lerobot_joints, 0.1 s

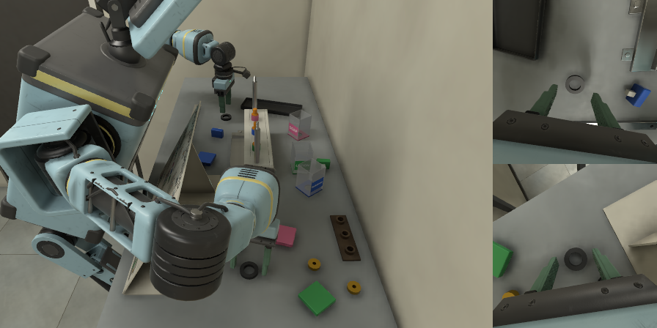R joints 126 46 -117 123 -96 89 1, 393 -271 24, -9 -33 -94, -97 26 0, 64. L joints 125 102 -105 131 84 -85 14, 305 460 57, 0 0 -100, -26 -97 0, 64. Torso joints 397. Base. Camera 389 -760 690, 0 80 -60, 100 0 0
{"right_j1.pos": 126.2, "right_j2.pos": 46.0, "right_j3.pos": -117.3, "right_j4.pos": 122.6, "right_j5.pos": -96.0, "right_j6.pos": 89.1, "right_j7.pos": 1.2, "right_grip.pos": 58, "left_j1.pos": 125.1, "left_j2.pos": 102.5, "left_j3.pos": -105.2, "left_j4.pos": 131.3, "left_j5.pos": 83.5, "left_j6.pos": -85.2, "left_j7.pos": 14.2, "left_grip.pos": 58, "t1.pos": 396.7, "forward.pos": 0.0, "left.pos": 0.0, "turn_left.pos": 0.0}

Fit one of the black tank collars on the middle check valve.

{"right_j1.pos": 125.4, "right_j2.pos": 45.9, "right_j3.pos": -117.5, "right_j4.pos": 122.3, "right_j5.pos": -96.9, "right_j6.pos": 88.5, "right_j7.pos": 1.4, "right_grip.pos": 58, "left_j1.pos": 125.0, "left_j2.pos": 102.5, "left_j3.pos": -105.0, "left_j4.pos": 131.3, "left_j5.pos": 83.6, "left_j6.pos": -85.2, "left_j7.pos": 14.2, "left_grip.pos": 58, "t1.pos": 396.6, "forward.pos": -0.2, "left.pos": 0.2, "turn_left.pos": 0.0}
